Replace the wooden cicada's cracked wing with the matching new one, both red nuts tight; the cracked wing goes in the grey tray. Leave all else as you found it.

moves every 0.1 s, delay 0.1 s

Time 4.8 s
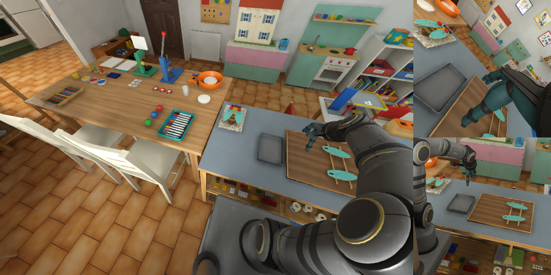C553 R601613336500600500531500595081t513490603i518589604m503590605e550544250

hold
R495503513500496500500t500506501i500494501m500494500
R486509532500489500500t500511501i500489501m500488500
R478515551500483500500t500511501i500488501m500488500
R474519561500480500500t500512500i500489500m500488500
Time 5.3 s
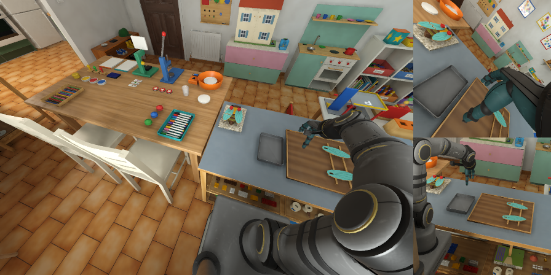C553 R599615341500600500525500597071t513497605i518580606m503581605e551544253

R472519563500479500500t500507500i500497500m500498500
R472519563500479500500t501524498i500486499m500493499
R472519563501479500500t500502500i500498500m500497500
R472519564501478500500t501515498i500490499m500492499
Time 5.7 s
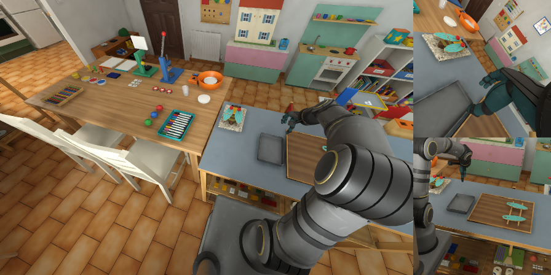C553 R590621361501600499502501600044t513514604i518568605m503573605e554547269

R472519564501478501500t500491500i500504500m500500501
R472519564501478501500m500501500
R472519563501479501500
R472519563501479500500m500501500
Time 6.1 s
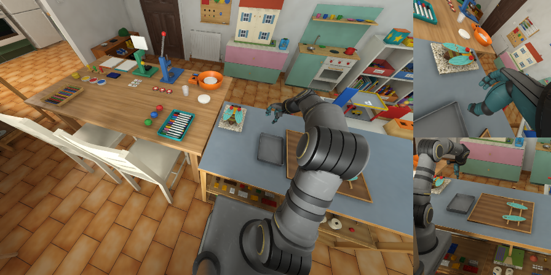C553 R580627382500600499477501597048t513510604i518570605m503571605e558557287

R475517557501481500500i500501500
R479514548501484500500
R486509532501489500500
R493505517
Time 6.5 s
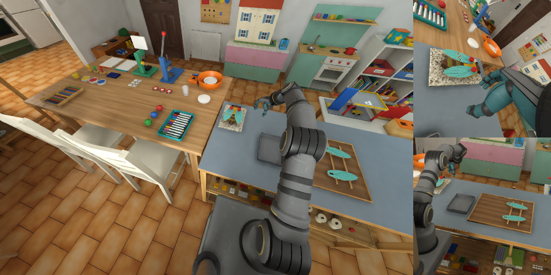C553 R572632399500600499458501591052t513507604i518571605m503572605e561573302

hold
hold
hold
hold
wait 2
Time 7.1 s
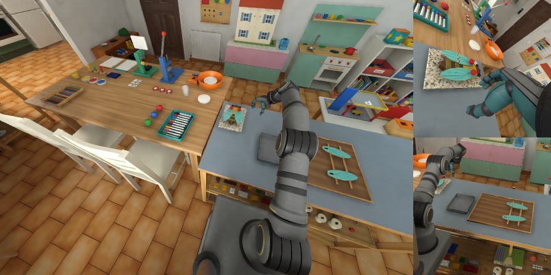C553 R571633402500600500455500589052t513507604i518571605m503572605e562580306

R501498499
hold
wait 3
B501504500
B502516499
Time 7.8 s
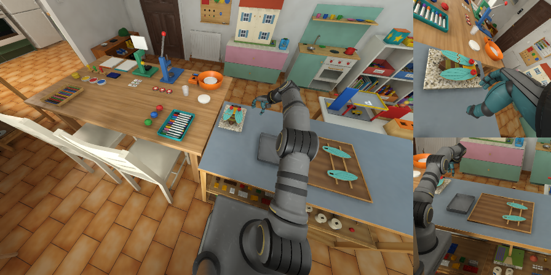C553 R571633402500600500455500589052t513507604i518571605m503572605e562580306

B505532497
R497500501500500500500 B507546496
B509556495
B509560495
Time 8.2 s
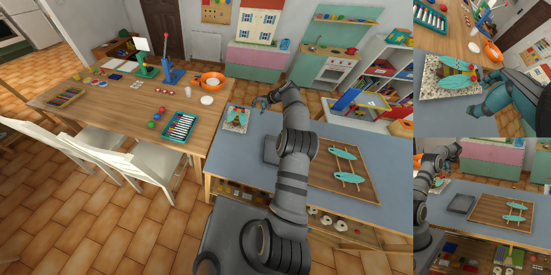C553 R571633402500600500455500589052t513507604i518571605m503572605e561580306

R500500500 B509559495
B508552496
B506541497
B504526498
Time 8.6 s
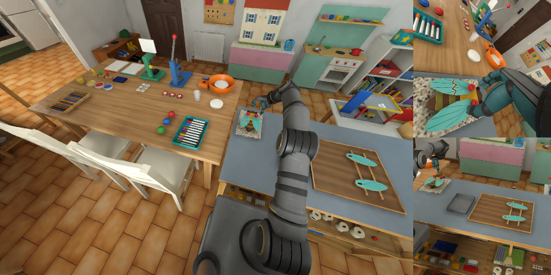C553 R571633402500600500455500589052t513507604i518571605m503572605e562579306

hold
hold
hold
hold
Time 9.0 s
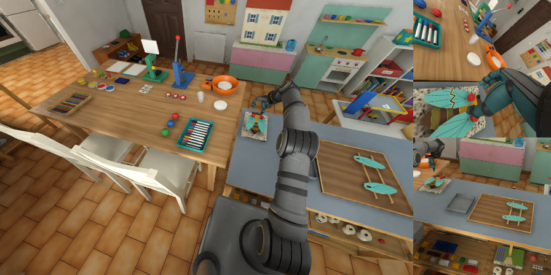C553 R571633402500600500455500589052t513507604i518571605m503572605e562580306

hold
hold
hold
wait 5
R501505503500508500500t500505500i500496500m500496500
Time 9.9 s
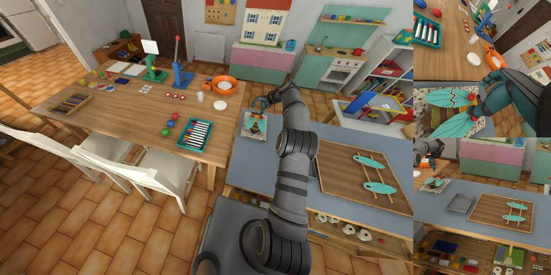C553 R571633402500600500455500589052t513507604i518571605m503572605e562580306

R501511507500516500500t500506500i500495500m500495500
R501515510500522500500i500495500m500495500
R501517511500525500500t500505500i500495500m500495500
R501517511500525500500t500504500i500496500m500495500
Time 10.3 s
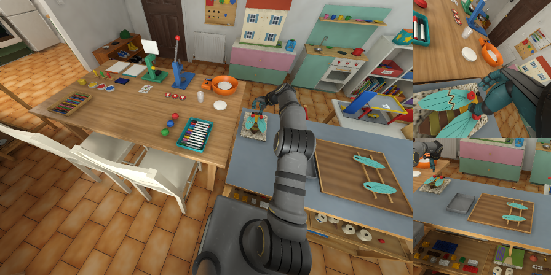C553 R571637404500600500470500595042t513512604i518567605m503567605e560579306

R501517512501525500500t500511499i500493499m500496499
R501517512501525499500t500501500i500498500m500498500
R501516512501525499500t500507499i500494499m500497499
R501516511500525500500t500497500i500502500m500500501
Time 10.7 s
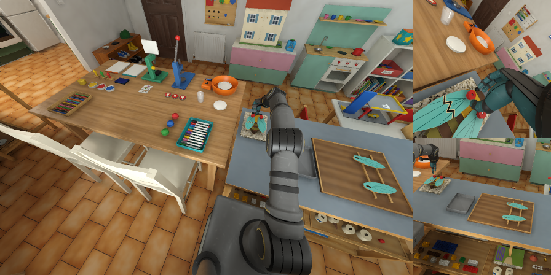C553 R571642408500600500498500600031t513518604i518561605m503563605e554580308

R501516511500525500500
R501514509500521500500
R500511508500517499500
hold
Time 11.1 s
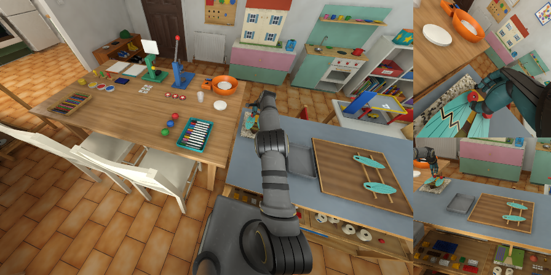C553 R572648412500600500525500597033t513517604i518563605m503563606e549586311

R500503502501505500500
R500501500501502500500
R501500500
hold
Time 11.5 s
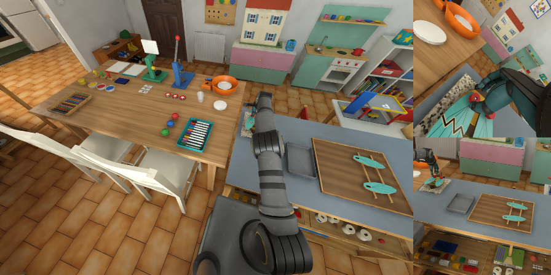C553 R571649413500600500531500595034t513516604i518563605m503563606e547589312

hold
hold
R502502497t500501500i500498500m500498499
R502505495t500504500m500497499
R502508495t500501501m500499500
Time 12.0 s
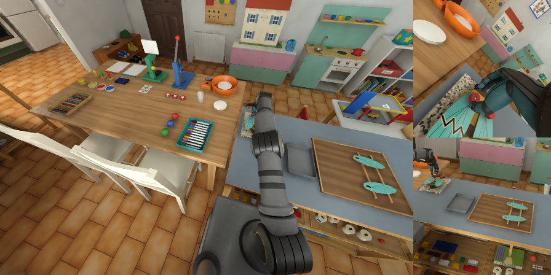C553 R572649412500600500531500595032t513517604i518562605m503562605e547589312

R501508497t500505500i500497500m500498500
R501507499t500499500i500500501m500501500
hold
R501501500i500501500m500501500
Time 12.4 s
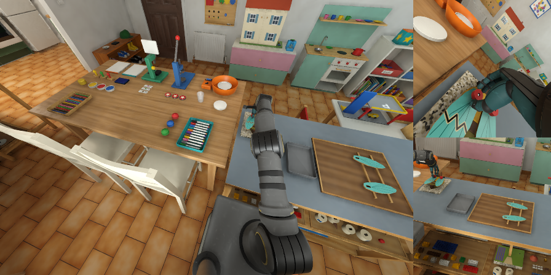C553 R572652411500600500531500595028t513519604i518560605m503561605e546588312

Rt500502500i500496499m500497500
Rt500504500i500494499m500495500
Ri500495500
Rt500504500i500497500m500495500
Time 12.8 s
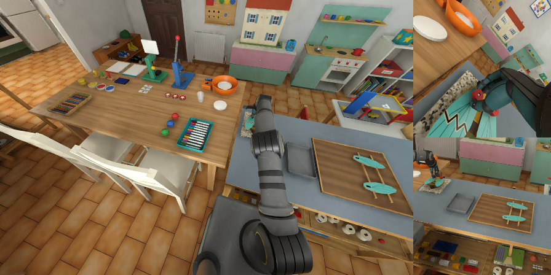C553 R572652412500600500531500595024t513521604i518557605m503558605e546589312

Rt500501500i500497500m500495500
Rt500498500i500496500m500495500
Rm500495500
Ri500501500m500495500
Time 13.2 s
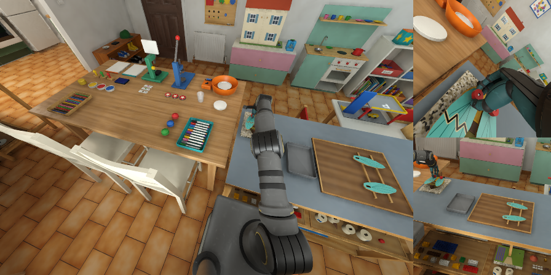C553 R572652412500600500531500595020t513520604i518554605m503552605e546589312

Rt500509499i500496499m500498499
Rt502524493i499486495m500494496
Rt504535485i499477490m501489494
Rt503531486i499480491
R501499499t502528488
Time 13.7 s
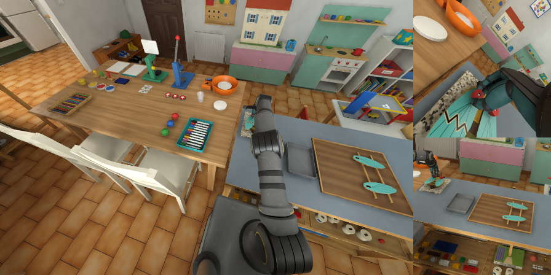C553 R572652412500600500531500595015t514524604i517552605m503551605e546589312

R501499495t501525490i500482493m500489496
R500499490
R499499481499499500500t502527488i497481492m500488494
R498500472499497500500t502529487i497477490m500485493
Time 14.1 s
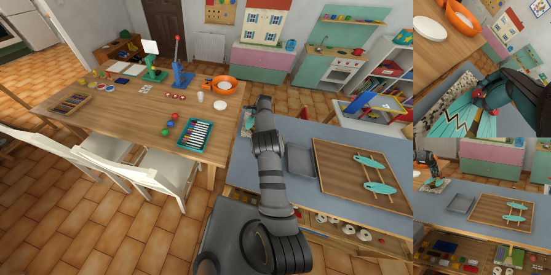C553 R572652411500600501531499595015t514525604i519553605m504553606e546587311

R497500466499496500500t503531485i499473487m501483492
R497500464499496500500t502532484i501470486m501483492
R497500463499496500500t500530484i498470485m501482491
R497500463498496501500
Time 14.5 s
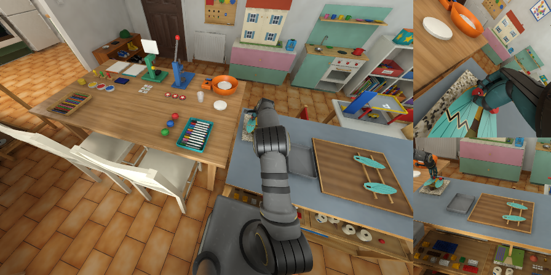C553 R571652403500600501528499596014t517528603i518555606m505553606e544577306

R497500463498496501500
R497500463498496501500
R497500463499496500500
R497500464499496500500
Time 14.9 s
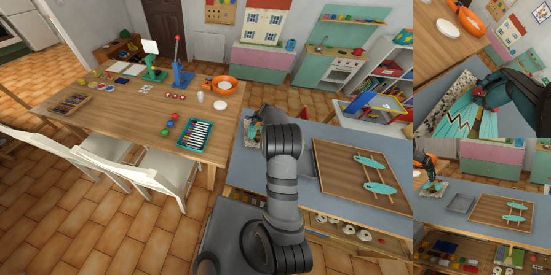C553 R570652393500600501524499597014t516528603i519555606m504554606e545568300

R498500469
R499500475498498500500
R500500486t499530484
R501500495t499524490i497478491m500486494
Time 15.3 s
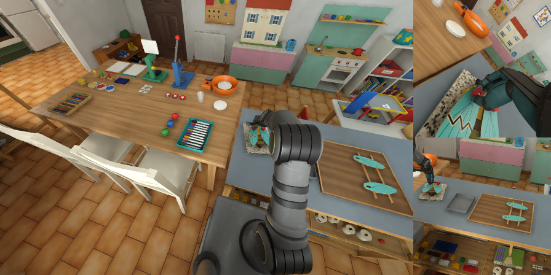C553 R569652384500600501520499598014t515527603i519554606m504554606e547562294

R502500501t500509497i499493498m500495498
Rt501500500i500502500m500501500
Rt501500499i500503500m501502500
Rt501500499i500503500m500503500
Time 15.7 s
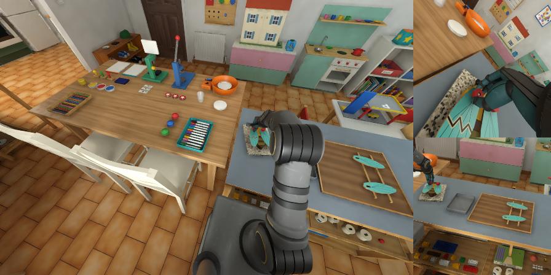C553 R569652383500600500520500598016t515525604i519554606m504554606e547562294

Rt500500499i500503500m500503500
Rt500496500i500505500m500506500
Rt498492501i499507500m500507500
Rt497491501i499505500m500505499
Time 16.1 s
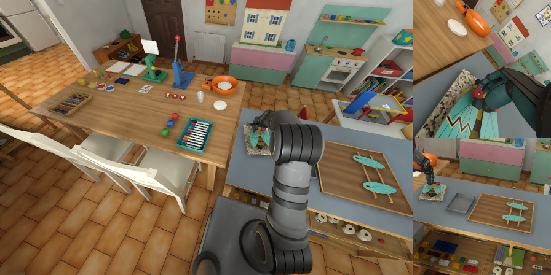C553 R569652383500600500520500598023t516523603i519558606m504558606e547562295

Rt498495501i499502500
hold
hold
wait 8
R500500500500507501500t499502500i500498500m500498500
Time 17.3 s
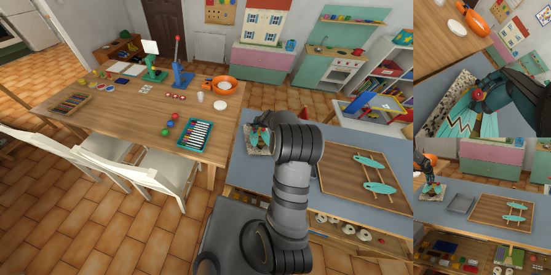C553 R569652383500600500520500598035t513515605i518563606m504563605e547562295

R500501500500517501500
R500502500500533501500
R501501500500546500500e420535512
R501498501500556499500
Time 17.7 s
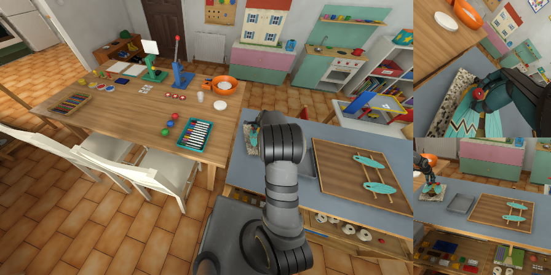C553 R569653383499600499540502591031t512517605i518561606m504561605e540563296

R499497502501560498500t502502500i500497500m500499500
R497496503501547497500t502506500i500494500m500495500
R498497502501529497500i500494500
Rt500505500i500493500m500495500
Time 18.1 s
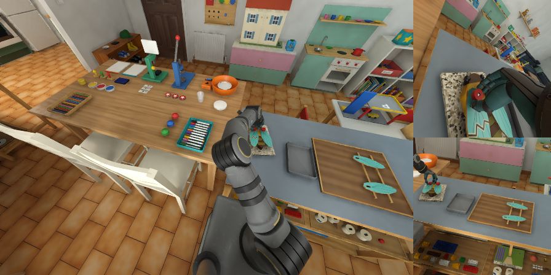C553 R569652383499600500585501553025t513520605i518557606m504558605e517580299

Rt500505500i500493500m500495500
Rt500499500i500493500m500495500
R501500499t500499500i499499499m500495500
Rt501506498i499494498m500499499
Rt502519495i499487496m500497498
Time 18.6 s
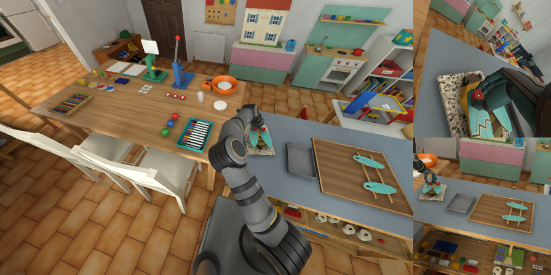C553 R569652384500600500588500548019t512521605i518553606m504553606e514584300

Rt503528489i499480492m500493496
R501500499500499500500t503530487i498478490m500491496
R501500499500489501500m500490496
R502500500500475501500
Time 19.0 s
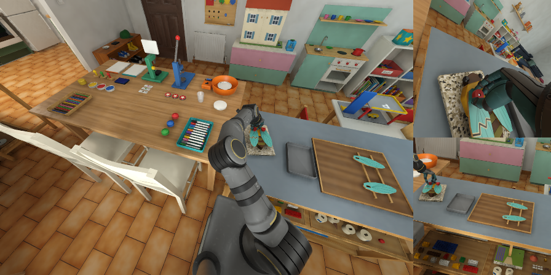C553 R569652383500600500588500548014t512525604i522550606m504553605e514584300

R502500500500462501500i494481491
R502501499500453501500t506528488
R502501499500448500500
R501501499501446500500
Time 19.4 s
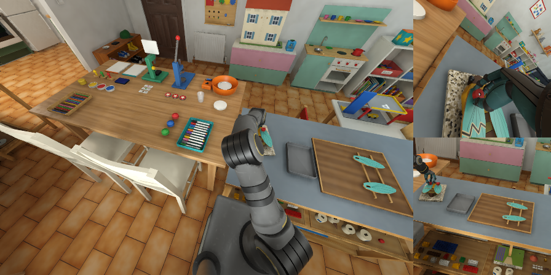C553 R569652383499600499561501579011t510526604i524548605m503552605e523573298

R501500500501445500500t508528488i492481491
R501499501501447500500
R501498501501459500500
R502498501t509527488i495478490
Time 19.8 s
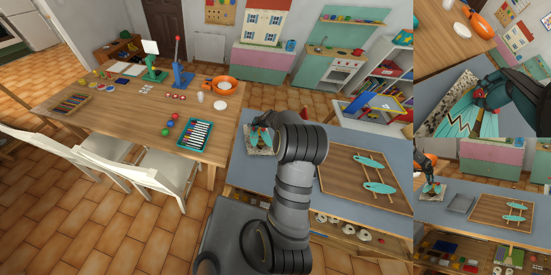C553 R569652383500600499506501600013t511526604i521550606m503552605e550562295

R502499501501490501500
R502499501501497501500
hold
Rt505526489i497479490m501493496
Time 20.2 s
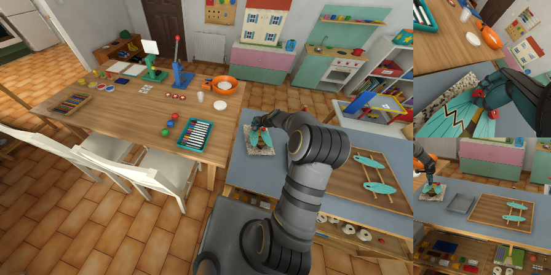C553 R569652383500600500492500600013t514526604i520551606m503551605e559562294

Rt505528488i497477489
hold
Rt501523491i500480492m502495498
Rt498522491i501480492
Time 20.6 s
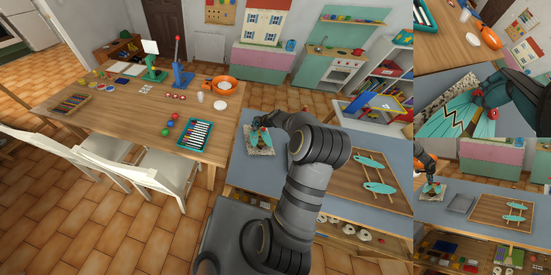C553 R569652383500600500492500600013t519526604i515552606m503550604e560562293

Rt497525490i502478491
Rt496528488i502476490m501494497
Rt497517494i501485495m500496498
Rt500503499i501497499m500499499
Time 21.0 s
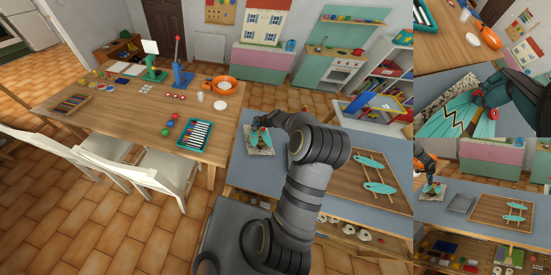C553 R569652383500600500492500600013t518526604i515552606m504551604e560562293

Rt500499500i500501500m500501500
Rt500499500i499501500m500501500
Rt500499500i500502500m500502500
Rt500498500i500502500m500503500
Rt498493500i500508499m500508501
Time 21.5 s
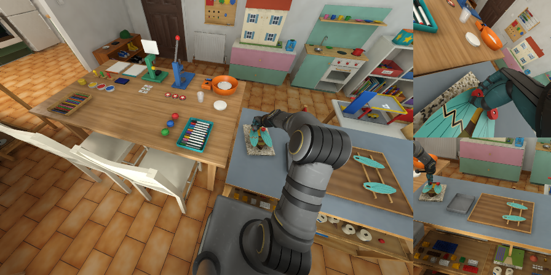C553 R569652383500600500492500600018t519523604i515555606m503552604e560562293

Rt495492500i501507499
Rt495496500i502504499
Rt496499500
R500500500500506500500m500501500
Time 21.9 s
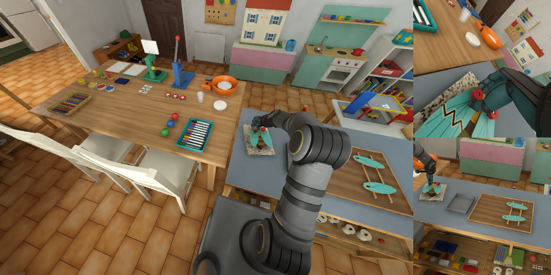C553 R569652383500600500492500600032t515516604i516562605m503560605e559562293

R500501499499523500500t498501500
R500502499499540500500
R500501499499551500500
R500499500500556499500e402529512
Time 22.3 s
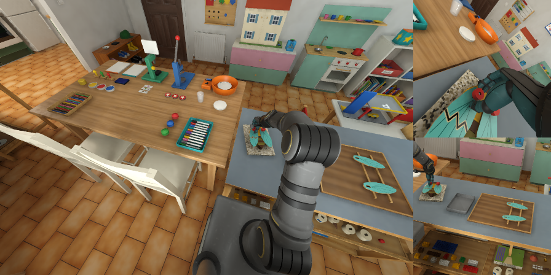C553 R569653383499600499511501599031t512517604i517561605m503561605e552562295

R501498501500559499500t502500500
R499497503501563498500
R498496503502555497500t503504500i500495500m500495500
R498496502502536496500t501504500
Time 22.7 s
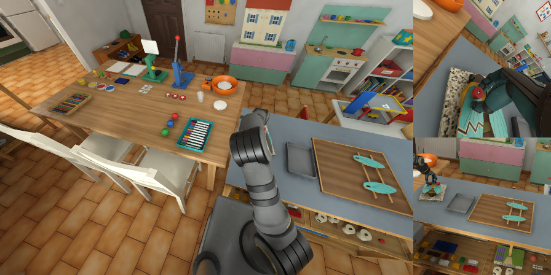C553 R570653383497600498568504573031t512518604i517561605m503561605e523573299

R499497500501517497500t500504500i500495500m500495500
Rt500504500i500495500m500495500
Ri500495500m500495500
R501500500t500504500i500499500m500495500
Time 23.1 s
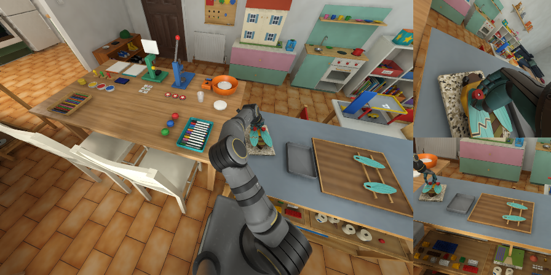C553 R569652383500600500588500548021t513522604i517556605m503555605e515583300

Rt500506499i500495499m500498499
Rt502520493i500487495m500494497
Rt503530486i499479491m501490494
Rm501490495
R502500500500493500500t503530486i500479491m501488495
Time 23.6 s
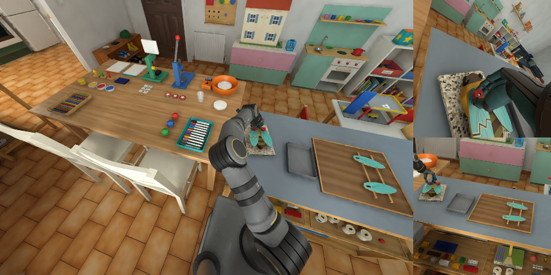C553 R569652383500600500588500548015t513525604i516553605m503553605e515583300

R502499499500480501500t503532484i502477490m500487495
R502500498500466501500t502533484i503476490
R502501498500455501500t501533483m501489495
R501502498500450500500t499533483
